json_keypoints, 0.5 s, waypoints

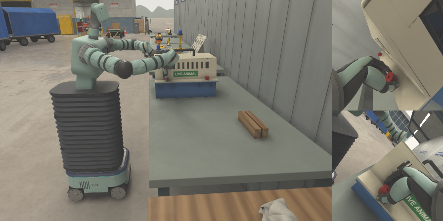R 529 -166 147, -3 25 -97, -10 96 25, 31, tips 13 15 105, 18 59 105, 3 58 106. L 533 168 146, 24 -3 -97, -97 10 -24, 26, tips 18 -19 104, 19 -58 105, 3 -58 105. Base. Camera 461 -1629 507, 4 93 -37, 100 -5 -2
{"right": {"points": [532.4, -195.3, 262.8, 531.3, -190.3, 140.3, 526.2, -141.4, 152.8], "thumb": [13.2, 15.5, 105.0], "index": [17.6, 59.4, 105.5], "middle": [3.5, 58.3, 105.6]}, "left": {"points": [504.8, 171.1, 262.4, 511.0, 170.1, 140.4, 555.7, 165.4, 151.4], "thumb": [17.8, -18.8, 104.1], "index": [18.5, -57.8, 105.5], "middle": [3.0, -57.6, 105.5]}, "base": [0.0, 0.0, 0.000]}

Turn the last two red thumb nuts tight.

{"right": {"points": [531.6, -194.0, 261.9, 530.8, -185.1, 140.5, 528.8, -146.0, 150.1], "thumb": [12.4, 17.1, 104.8], "index": [17.6, 49.0, 105.4], "middle": [3.4, 49.0, 105.1]}, "left": {"points": [505.2, 166.3, 263.8, 519.8, 163.5, 143.9, 547.0, 159.0, 150.7], "thumb": [12.8, -22.6, 103.4], "index": [17.8, -50.3, 104.2], "middle": [3.5, -52.0, 104.3]}, "base": [0.1, 0.2, 0.000]}
